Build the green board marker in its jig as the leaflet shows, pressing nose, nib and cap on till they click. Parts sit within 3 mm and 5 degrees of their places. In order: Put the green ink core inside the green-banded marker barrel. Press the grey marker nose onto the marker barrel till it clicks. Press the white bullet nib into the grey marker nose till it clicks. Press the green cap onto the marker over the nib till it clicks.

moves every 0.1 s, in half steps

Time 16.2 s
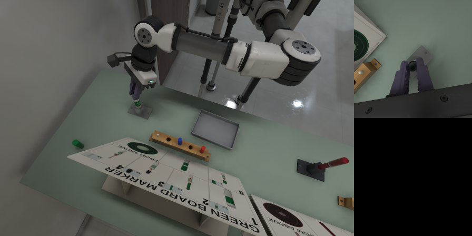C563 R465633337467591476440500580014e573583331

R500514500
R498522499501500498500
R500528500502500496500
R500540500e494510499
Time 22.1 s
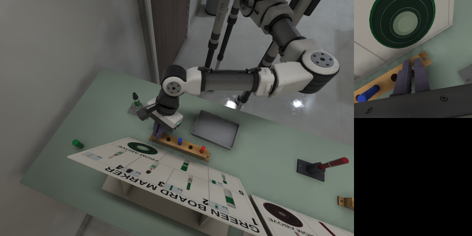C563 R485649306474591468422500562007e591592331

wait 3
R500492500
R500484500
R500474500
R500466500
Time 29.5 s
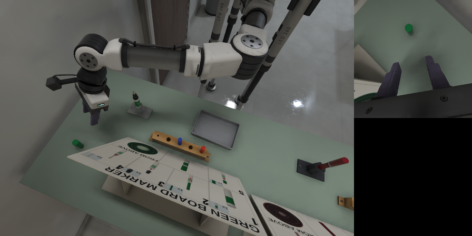C563 R431630312465590474440500580044e542585337

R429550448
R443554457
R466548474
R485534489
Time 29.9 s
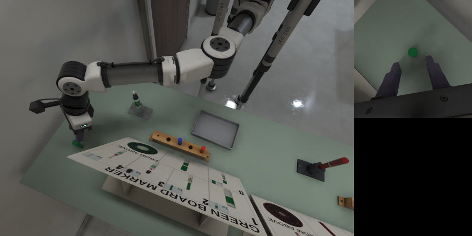C563 R419640304464589474440500580044e528592343

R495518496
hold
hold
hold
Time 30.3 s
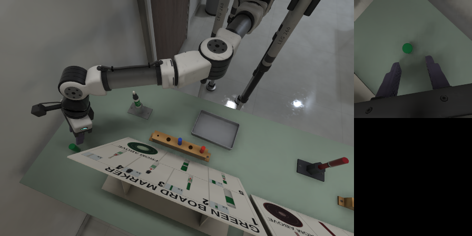C563 R419642303463589473440500580044e528594343

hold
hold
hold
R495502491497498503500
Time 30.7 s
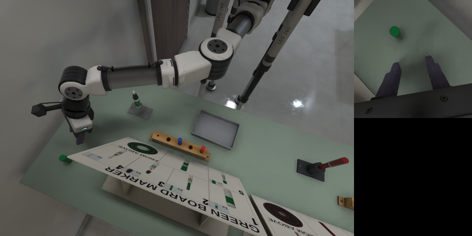C563 R419642303463589473440500580044e528594343

R491506481494496508500
R482512466489494515500
R477514453485492519500
R477514453485492519500
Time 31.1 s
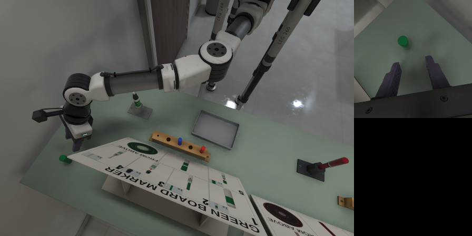C563 R415644296456583465437500578044e528597343

R479518460486492516495e494512504
R478524470491496509500
R478526477497498503490
R480530482
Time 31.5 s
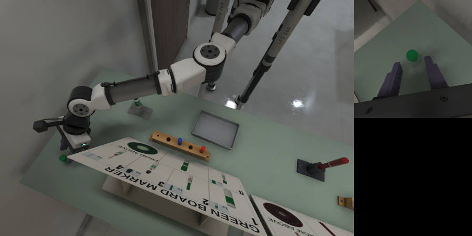C563 R411649289452577458434500575034e524600346

R482530486500500500494
R488522488
R491514491
hold
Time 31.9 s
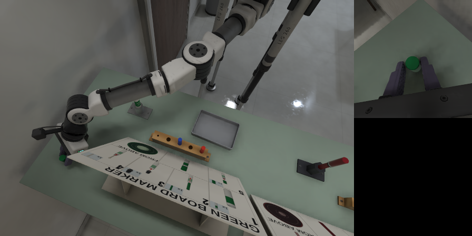C563 R408654286452577458434500575028e517603351

R498502499
hold
R500500500500500500472
hold
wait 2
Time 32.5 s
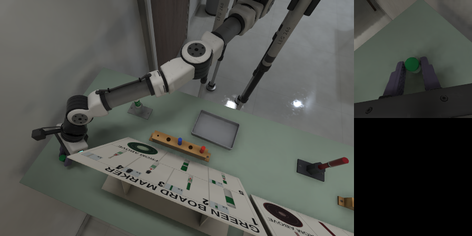C563 R407654286452577458434500575024e517604351

hold
hold
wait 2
R500492500
R500484500
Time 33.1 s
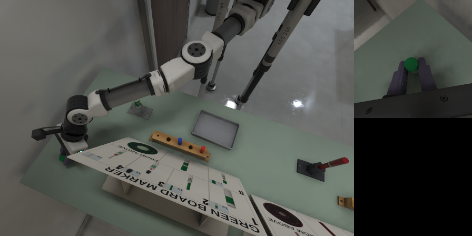C563 R407654286452577458434500575020e517603351

R500474500
R502468501
R508456506
R521444512
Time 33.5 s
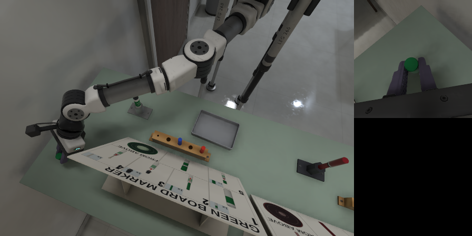C563 R408647287452577458434500575020e519600349

R542434523
R561436536e591452444
R574444544500502500500e604450448
R579454549
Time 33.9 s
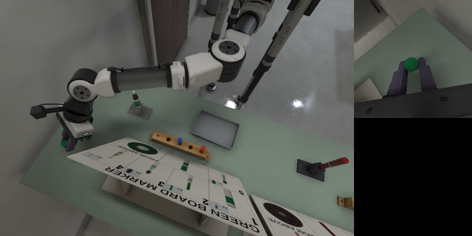C563 R420633294451576458434500576020e537590338

R580460551500504500500
R582462552500506500500
R584466551e591468482
R584468553503504499500e588466489
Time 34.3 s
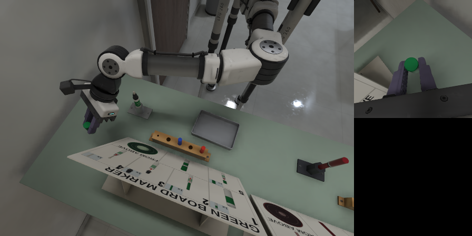C563 R438625305450576459437500577020e558584332

R585470554503506499500
R585472554
R584472553500504500500
R584474553
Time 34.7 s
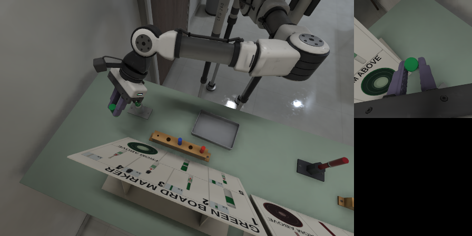C563 R457619317448576461439500579020e577579332

R579480549501502498500e577480510
R571486543e565482512
R550496531e546488510
R529504519e526498505
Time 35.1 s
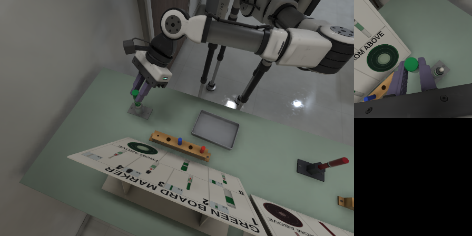C563 R472616326449576461440500580020e591575334

R512504508
hold
hold
hold
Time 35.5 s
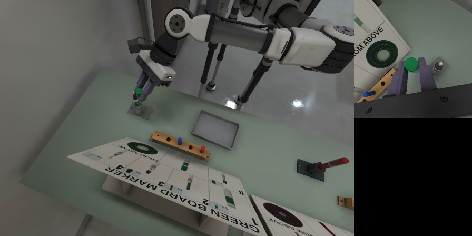C563 R473617327449577461440500580020e593576334

R491502511
R480502524
R473502536
R469502541
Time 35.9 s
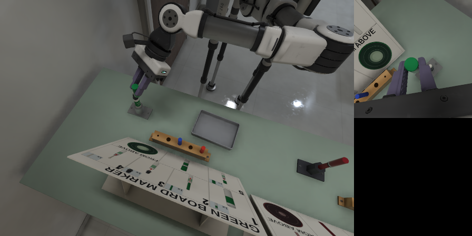C563 R469617333449577461440500580020e588575333

R472504538
R479508528
R489512515
R496516505
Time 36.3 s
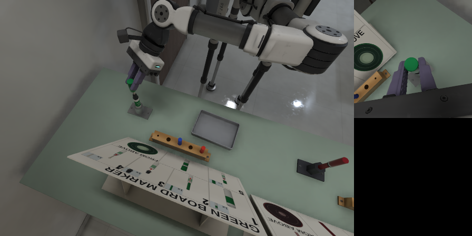C563 R465619337449577461440500580020e582575333

R499524502
R499530502
R500534500e499512497
R500534500e499512497
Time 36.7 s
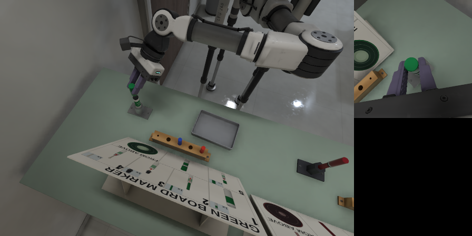C563 R465626338449577461440500580020e581578332

R500530500e499512497
R500526500501500498500
R498526499503500497500
R498526499504500495500
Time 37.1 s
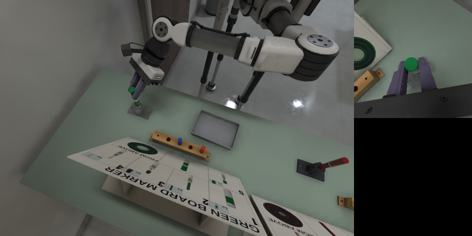C563 R465630338449577462440500580020e581580331

R501532498
R498536499504500495500
hold
hold
R498528499504500495500
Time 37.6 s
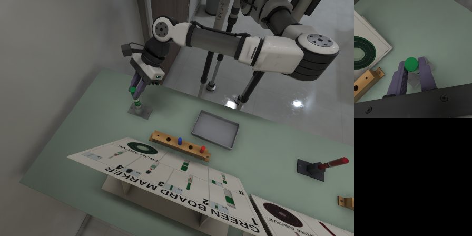C563 R465630338449577462440500580020e580580331

R498518499503500497500
R500510500500500500500
R500502500499500502514
R500500500
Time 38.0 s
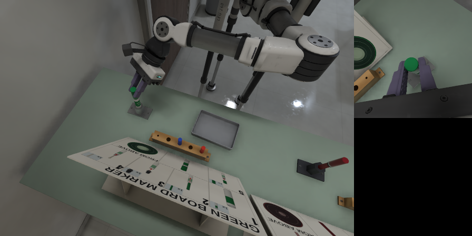C563 R465630338449577461440500580020e581580332

hold
hold
hold
hold
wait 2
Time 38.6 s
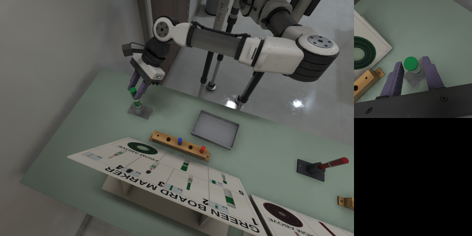C563 R465630338449577461440500580034e581580331

R500490500
R500478500
R505460504
R515444511500500500516
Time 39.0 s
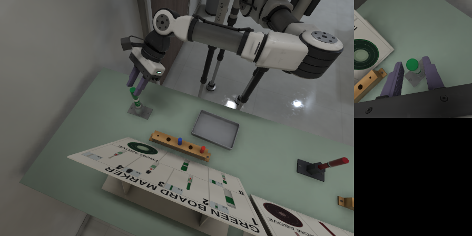C563 R466623338449577461440500580034e582578332

R532438521e529458513
R545440531500500500531e539460515
R550448536
R544462533500500500518
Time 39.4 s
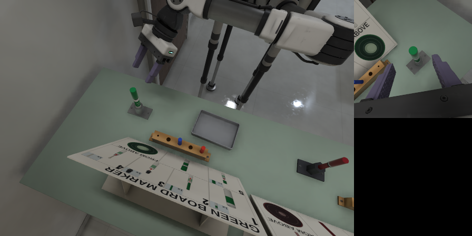C563 R475611345448576461440500580070e589570335

R532476526
R519488515
R510496507
hold
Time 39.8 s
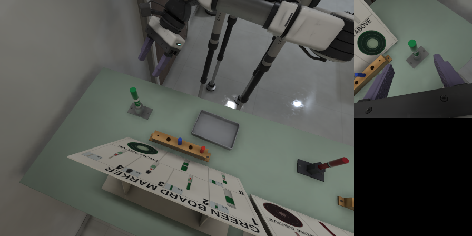C563 R479609348448576461440500580070e593569336

R500500500
hold
hold
hold
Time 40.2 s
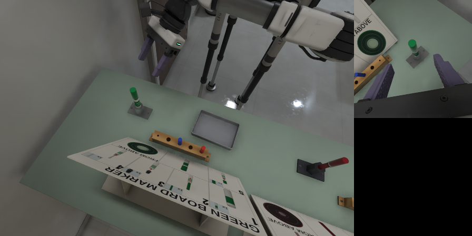C563 R479608348448577461440500580070e593569336

hold
hold
hold
hold
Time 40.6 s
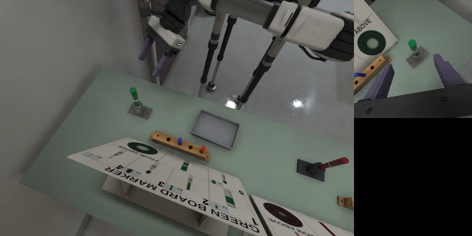C563 R479608348449577461440500580070e593569336

done
